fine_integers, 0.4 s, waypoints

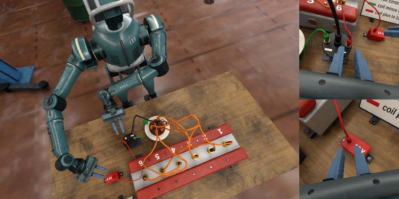R 670 -326 894, 45 51 -73, 75 -66 0, 20. L 511 -171 974, 79 -2 -61, -2 -100 0, 20. Base. Camera 742 -35 1711, -42 9 -90, 35 93 -7
66986,-32624,89419,-24383,-10998,-9604,2039,51119,-17112,97397,28040,-321,13847,2047,0,0,0

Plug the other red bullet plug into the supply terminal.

60065,-34001,93299,-24360,-11006,-9570,2039,43991,-14488,99211,28070,-260,13839,6047,-6,24,-2
